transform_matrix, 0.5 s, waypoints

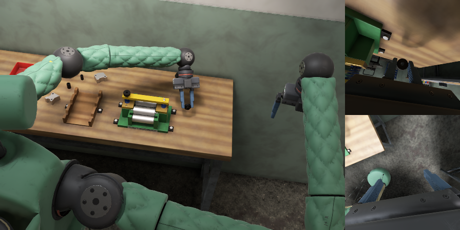R 510 -715 385, 0 0 -100, 0 -100 0, 110. L 755 -346 64, -65 -27 -71, 39 -92 0, 29. Base. Camera -305 -482 1228, 64 12 -76, 25 -97 6
right matrix: 1.000 0.000 -0.002 0.510 0.000 -1.000 0.000 -0.715 -0.002 0.000 -1.000 0.385; gripper: 0.110
left matrix: 0.651 0.388 -0.653 0.755 0.275 -0.922 -0.274 -0.346 -0.708 -0.001 -0.706 0.064; gripper: 0.029
base: 0.000 0.000 0.000

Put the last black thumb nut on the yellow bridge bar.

right matrix: 1.000 0.000 -0.003 0.510 0.000 -1.000 0.001 -0.715 -0.003 -0.001 -1.000 0.385
left matrix: 0.828 0.388 -0.406 0.753 0.348 -0.922 -0.172 -0.347 -0.441 0.001 -0.898 0.075; gripper: 0.000
